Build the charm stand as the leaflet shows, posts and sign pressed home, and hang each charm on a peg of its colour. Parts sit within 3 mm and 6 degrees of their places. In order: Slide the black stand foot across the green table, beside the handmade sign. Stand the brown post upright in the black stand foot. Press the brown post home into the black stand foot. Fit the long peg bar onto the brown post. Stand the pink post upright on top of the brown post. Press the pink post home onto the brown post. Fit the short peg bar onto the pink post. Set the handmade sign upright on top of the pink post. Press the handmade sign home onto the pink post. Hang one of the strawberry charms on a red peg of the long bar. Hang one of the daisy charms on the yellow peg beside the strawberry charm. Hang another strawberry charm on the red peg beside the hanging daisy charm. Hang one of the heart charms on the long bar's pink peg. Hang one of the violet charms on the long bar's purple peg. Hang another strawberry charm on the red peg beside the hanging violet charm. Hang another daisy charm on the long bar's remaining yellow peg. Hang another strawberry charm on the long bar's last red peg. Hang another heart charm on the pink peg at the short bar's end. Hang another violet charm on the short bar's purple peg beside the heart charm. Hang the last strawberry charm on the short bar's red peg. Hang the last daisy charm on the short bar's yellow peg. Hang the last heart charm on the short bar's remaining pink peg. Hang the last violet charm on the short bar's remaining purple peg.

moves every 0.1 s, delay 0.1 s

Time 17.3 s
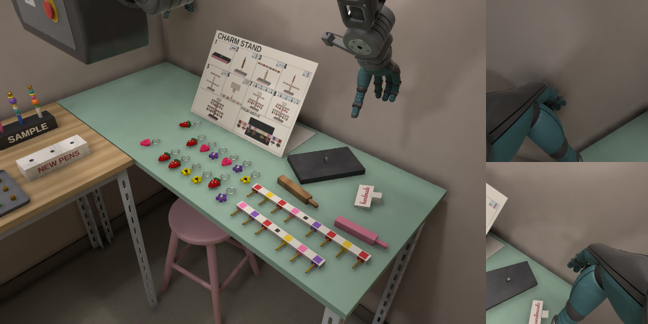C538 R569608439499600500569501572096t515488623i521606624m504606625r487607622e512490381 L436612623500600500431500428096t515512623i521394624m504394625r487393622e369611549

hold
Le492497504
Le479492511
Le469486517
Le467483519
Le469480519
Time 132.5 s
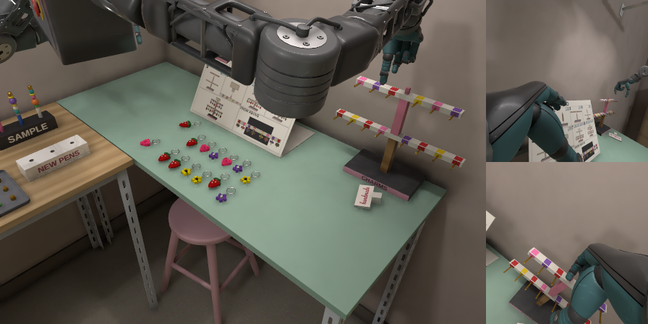C538 R578593450499600499560501580036t515510624i515578625m506544574r490540566e510547356 L429604547558552437418538456096t515512623i521394624m504394625r487393622e330592496

R471485482t500509499i501487498m500500499r500500499
R482490489t500503500i500499500m500499500r500500501
R492496495t500504500m500500501r500500501
R498499499t500501500m500500501
hold
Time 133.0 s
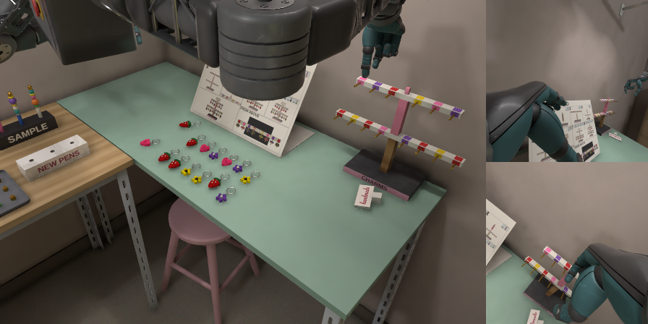C538 R567588443499600499560502580027t515517624i515575625m506544574r490540567e503539349 L429604547558552437418538456096t515512623i521394624m504394625r487393622e330592496

Rt500501500r500500499
B500500499
B502500492
B505501480
B508502464
B512504450
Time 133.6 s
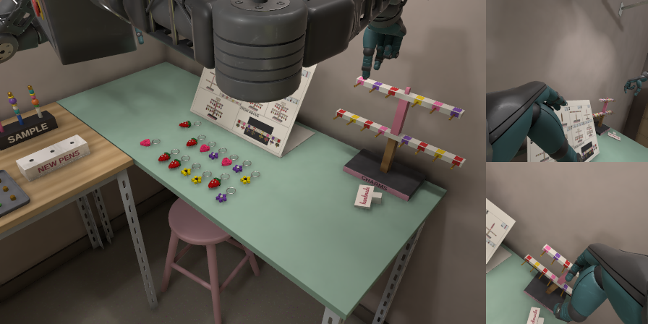C538 R567588438498600499563502578027t515518624i515575625m506544574r490540566e499539346 L432604547555552435417538459096t515512623i521394624m504394625r487393622e333592501

B515505438
B517506429
B518507423
B518508421
B517509422
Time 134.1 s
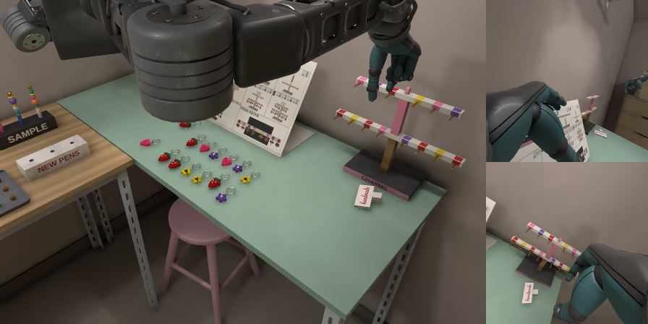C538 R564588409498600500579502561027t515518624i515575625m506544574r490540566e474539335 L458604546539552424410538480096t515512623i521394624m504394625r487393622e351592526

B515510426
B513509433
B511508444
B508507457
B505505471
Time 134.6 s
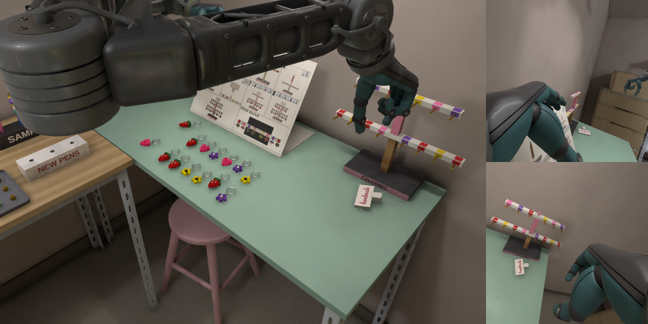C538 R552588383498600500591502541027t515518624i515575625m506544574r490540566e449539332 L481604541520552417407538501096t515512623i521394624m504394625r487393622e371592545

hold
hold
hold
hold
hold
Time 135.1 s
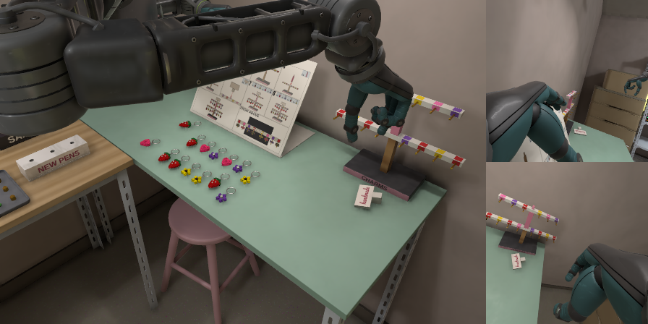C538 R549588379498600500592502538027t515518624i515575625m506544574r490540566e446539332 L483604540517552417407538505096t515512623i521394624m504394625r487393622e373592546

hold
hold
R501511509497498498500
R502524519493496496500
R503538529489493494500
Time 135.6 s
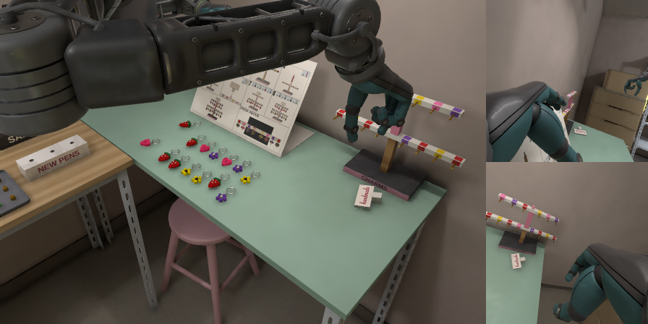C538 R550590381500600497592501539027t515518624i515575625m506544574r490540566e448541332 L484604540517552417407538505096t515512623i521394624m504394625r487393622e373592546

R506543534487492492500
R510546537487491491500
R514546537487490490500
R516546536487490489500
R519545534487490488500
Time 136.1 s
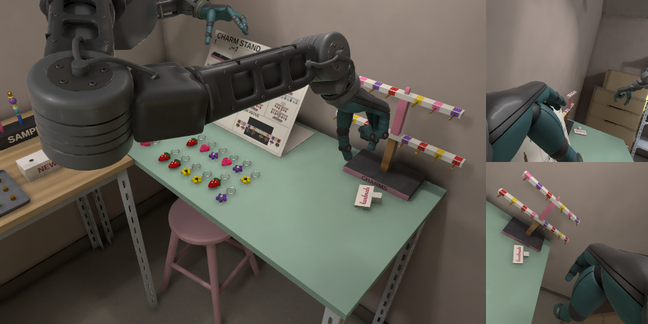C538 R555612398516596477585499553027t515518624i515575625m506544574r490540566e460558337 L484604540517552417407538505096t515512623i521394624m504394625r487393622e373592546

R521545534488489488500
R524544533489488488500
R526543531489488488500
R527543530489488488500
R529542529489488488500e519531531
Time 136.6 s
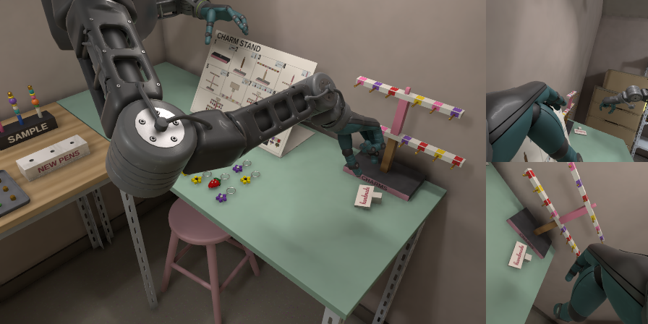C538 R567634414540585465572495569027t515518624i515575625m506544574r490540566e471578351 L484604540517552417407538505096t515512623i521394624m504394625r487393622e373592546

R531542527489487488500
R533539525489486488500
R533539523490486489500
R534536520490486489500
R534534517491486490500
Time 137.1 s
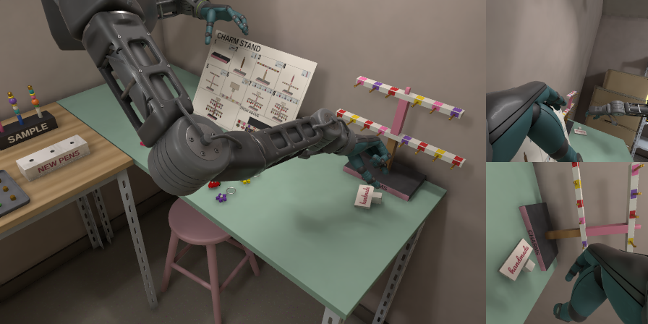C538 R584653428564568463553496585027t515518624i515575625m506544574r490540566e480591368 L484604540517552417407538505096t515512623i521394624m504394625r487393622e373592546

R529528513492487492500
R521520508494490494500
R512510503497495496500
hold
R501500499
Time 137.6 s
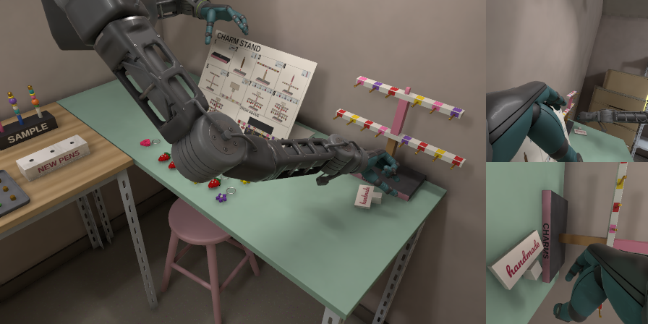C538 R595664434577556469538500593027t515518624i515575625m506544574r490540566e483596380 L484604540517552417407538505096t515512623i521394624m504394625r487393622e373592546

hold
hold
R492507503
R485514506500499500500
R479520509
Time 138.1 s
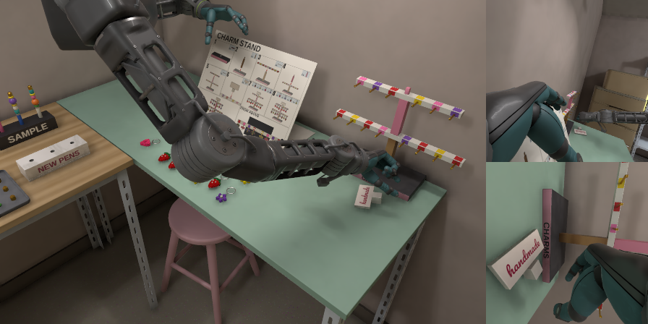C538 R593665434576556469538500592027t515518624i515575625m506544574r490540566e481598380 L484604540517552417407538505096t515512623i521394624m504394625r487393622e373592546

R480520508
R486520506
R494519503
R499517501
R500515500
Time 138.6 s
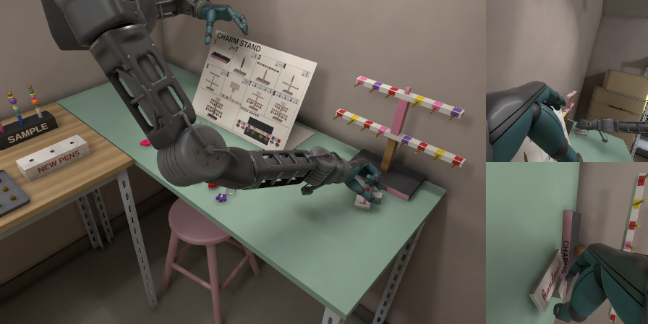C538 R586675437577556469537500593027t515518624i515575625m506544574r490540566e475605386 L484604540517552417407538505096t515512623i521394624m504394625r487393622e373592546

R499510500
hold
hold
Rt502506500i501495500
Rt502512500i501488500
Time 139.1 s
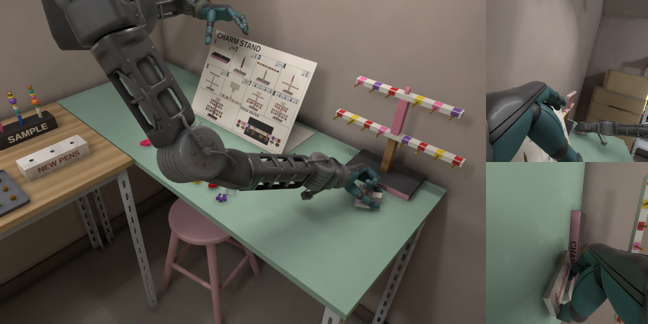C538 R587677437577556470537499593026t513518624i514575625m506544574r490540566e474606388 L484604540517552417407538505096t515512623i521394624m504394625r487393622e373592546

hold
Rt501510500i501488500
Rt501502500i501495499
Rt502508498i502490497m500500497r500500498
Rt502513496i503485495r500500497
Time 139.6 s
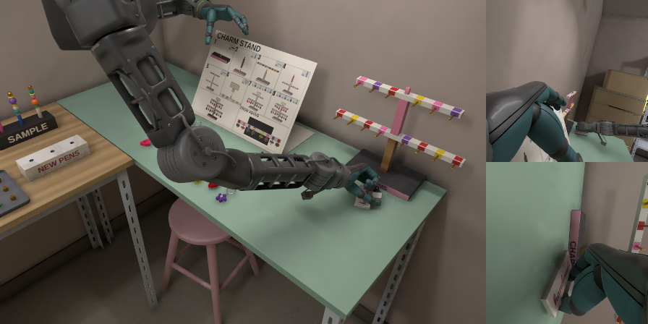C538 R587677437577556469537499593011t514529624i515565625m506544574r490540566e474606388 L484604540517552417407538505096t515512623i521394624m504394625r487393622e373592546

Rt502514496m500500497r500500497
Rt502515496i503485496m500500497r500500497
Ri502485496m500500497r500500497
Rt502515495m500500497r500500497
Ri502485495m500500497r500501497
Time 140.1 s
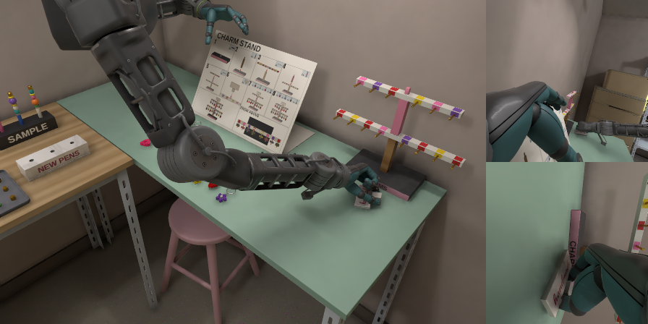C538 R587677437577556469537499593008t515530624i515562625m506544569r490540560e474606388 L484604540517552417407538505096t515512623i521394624m504394625r487393622e373592546

hold
Rm500500497r500501498
R498496499
R498485499m500500497r500501498
R504474492503500501500
R514470480508502502500t501513496i502488496m500501498r500501499
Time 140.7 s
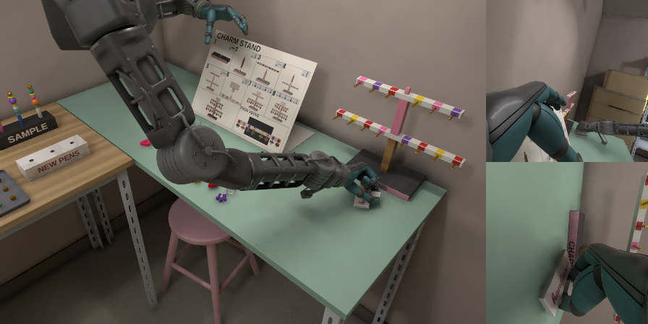C538 R586674437577556469537500593007t515530624i515562625m507544564r490542556e475603383 L483604540517552417407538505096t515512623i521394624m504394625r487393622e373592546

R521471469513503503500t501511497i502490497
R525472463516504503500t501506499i501495499
R526472462518505504500
R526470464519506505500m500500501
R525468469519506506500
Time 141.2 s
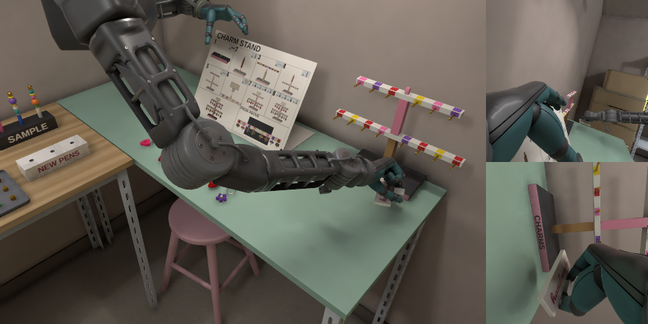C538 R597660421571567480544479587009t515530624i516563625m507545562r490543556e482592371 L484604540517552417407538505096t515512623i521394624m504394625r487393622e373592546

R523468472518507506500
R521467476517507506500
R519468480517507507500
R517467483517508507500
R516467487517508507500
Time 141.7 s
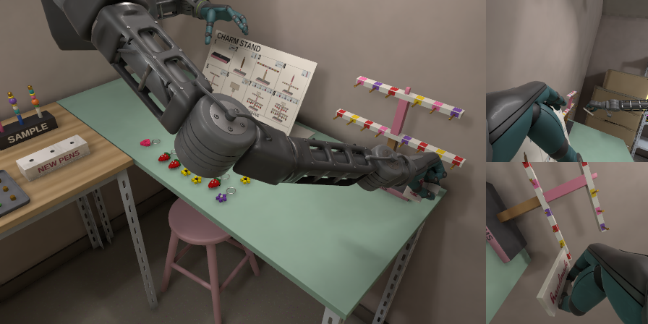C538 R607644409561579495557460572009t515530624i516563625m507545563r490543556e490576364 L484604540517552417407538505096t515512623i521394624m504394625r487393622e373592546

R513468490516509508500
R512468494516509508500
R511469497516509508500
R509470501516510508500
R507471504515510508500
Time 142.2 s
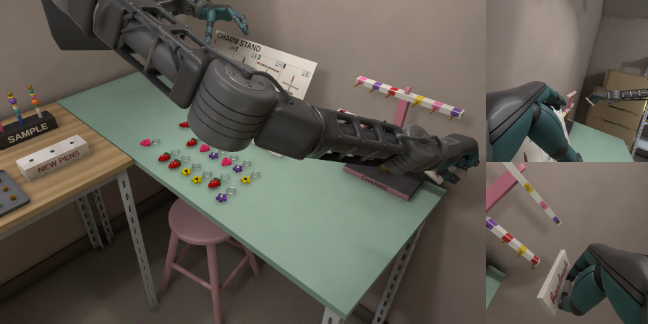C538 R613629406550586509573452548009t515530624i516563625m507545563r490543556e495561362 L484604540517552417407538505096t515512623i521394624m504394625r487393622e373592546

R505472507515510508500
R504474509514511507500
R502475513514511507500
R500477515515511508500e500491498
R499477517515512508500e501494499
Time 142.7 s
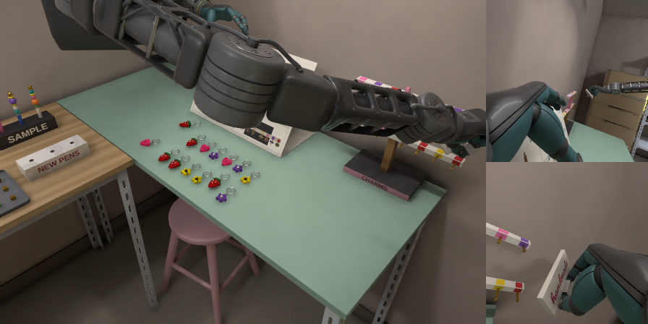C538 R615615411542588523586454521009t515530624i516563625m507545563r490543556e497554360 L484604540517552417407538505096t515512623i521394624m504394625r487393622e373592546

R498480520514512507500
R496482523514512507500
R495485525514513507500i501492497
R494486527514513506500i501493498r500500501e502508505
R493490529513513506500
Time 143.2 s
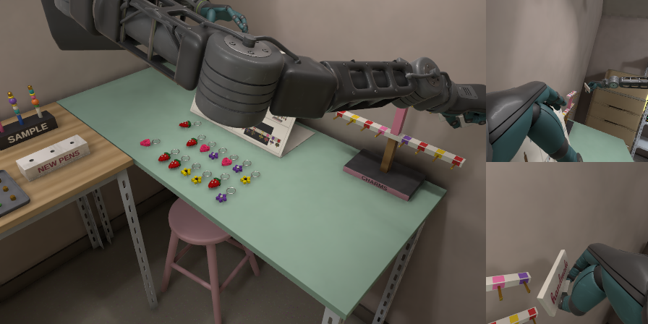C538 R613606422537585536593464490009t515530624i516562625m507545563r490543556e497557361 L484604540517552417407538505096t515512623i521394624m504394625r487393622e373592546

R491491531513513506500
R490494533513514506500
R488495535513514506500
R487498537513514506500e508511516
R486501539513514505500
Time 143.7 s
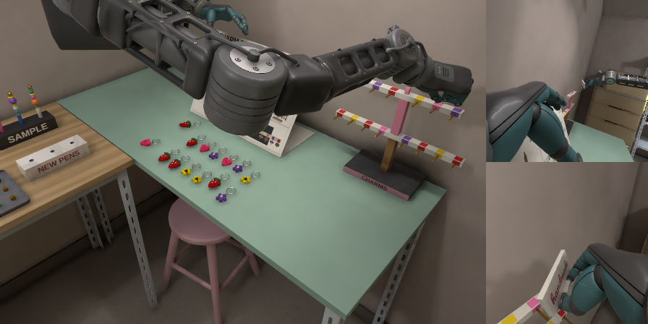C538 R608602439538580546590479461009t515530624i516563625m507545563r490543557e499563367 L484604540517552417407538505096t515512623i521394624m504394625r487393622e373592546

R486504541512514505500
R484506542512515505500
R485505538511513504500
R488505530509511503500e507510521
R493504519505507502500
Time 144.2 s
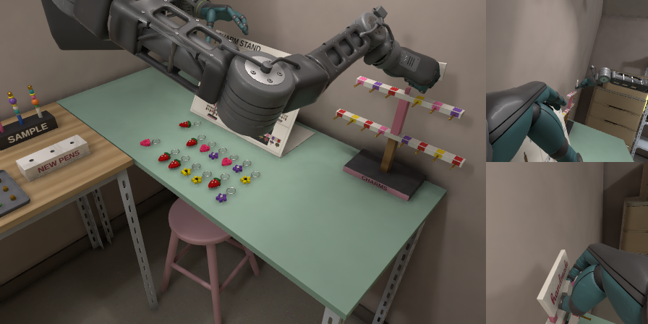C538 R601603459544573552579496438009t515530624i516563625m507545563r490543557e503570379 L484604540517552417407538505096t515512623i521394624m504394625r487393622e373592546

R497501509502503501500
R499501502
hold
hold
R500503501502501499500
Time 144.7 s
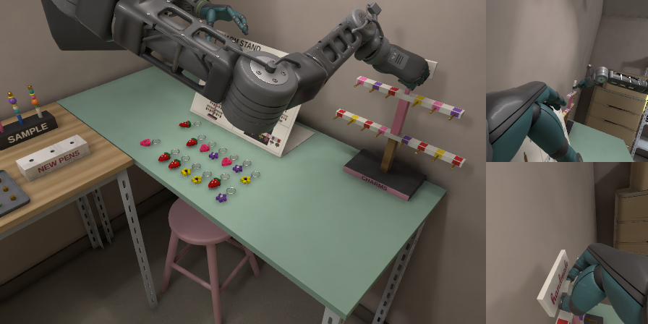C538 R600604462546572553576500435009t515530624i516563625m507545563r490543557e504571381 L484604540517552417407538505096t515512623i521394624m504394625r487393622e373592546

R499505501504502499500
R498507501504502498500
R499505501504502498500
R499504501
hold
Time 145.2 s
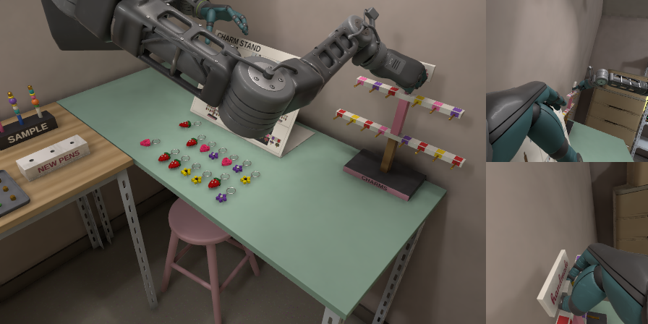C538 R599607463549568555574502433009t515530624i516563625m507545563r490543557e502574381 L484604540517552417407538505096t515512623i521394624m504394625r487393622e373592546

R500502500
R500505500
R500507500
R500507500
hold
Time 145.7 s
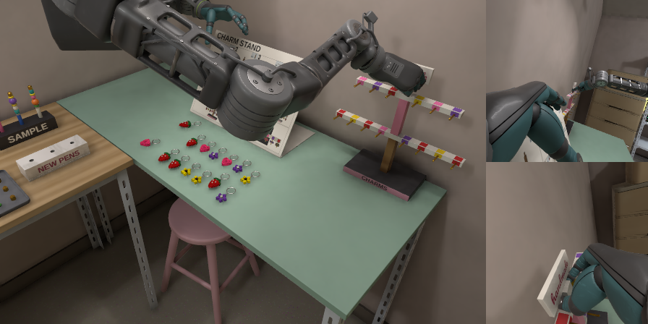C538 R599608463549567555574502433009t515530624i516563625m507545563r490543557e502575381 L484604540517552417407538505096t515512623i521394624m504394625r487393622e373592546

R500502500
hold
hold
R500502500
R500504500t500505499i500495499
R500504500t500502500i500498500
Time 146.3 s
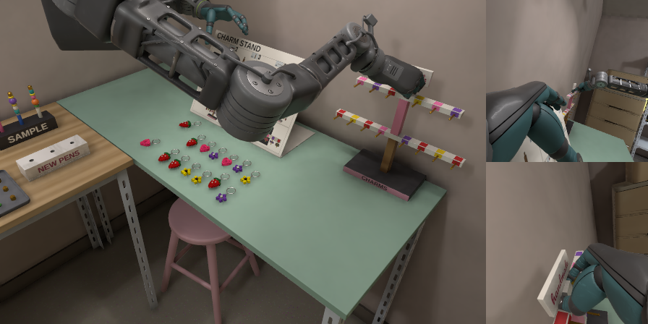C538 R599610463549567555574502433009t515530624i516563625m507545563r490543557e502575382 L484604540517552417407538505096t515512623i521394624m504394625r487393622e373592546

Rt500499500i500501500
Rt500497500i500503500
Rt500495500i500505500
Rt500490500i500511500m500498503r500498504
Ri500509500m500498507r500499505
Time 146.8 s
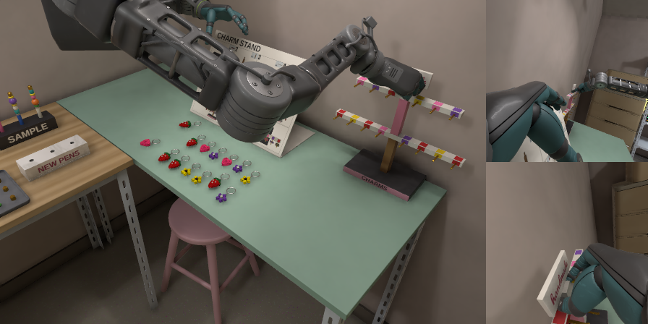C538 R599611463549567555574502433016t515525624i515568625m507545564r490543557e502575382 L484604540517552417407538505096t515512623i521394624m504394625r487393622e373592546

Rm500499507r500499505
Rm500500506r500499505
Rm500501504r500499504
hold
hold
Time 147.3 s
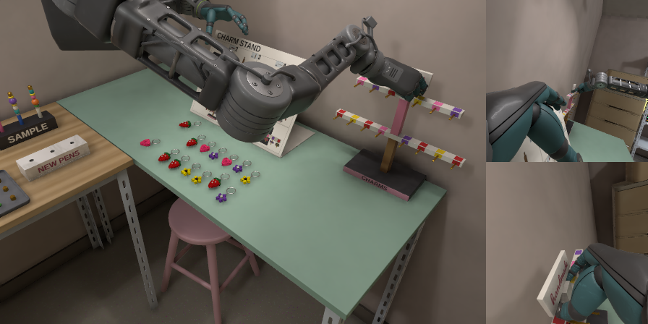C538 R599611463549567555574502433026t515518624i515575625m507543573r490540565e502575382 L484604540517552417407538505096t515512623i521394624m504394625r487393622e373592546

R494499494m500500501r500500501
R489497488
R486497484
R488497486
R493498491e495496489
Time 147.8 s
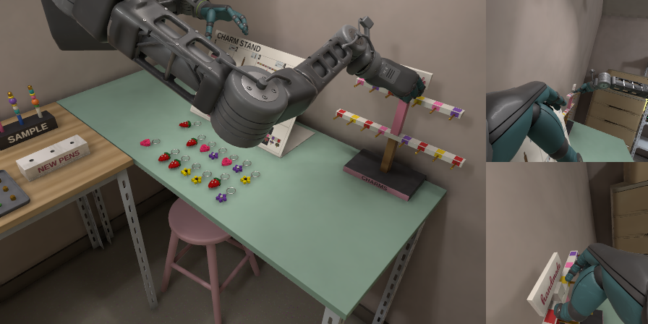C538 R595609458549567555574502433026t515518624i515575625m507544574r490540566e498575375 L484604540517552417407538505096t515512623i521394624m504394625r487393622e373592546

R498497497t500506500i499494500
R501489501499500500500t501512500i500488500
R501480502498499501500t500512500i500488500
R502468502497499501500t501505499i501495499
R503462503497499501500t502518494i503482494m500500498r500500498e510482501
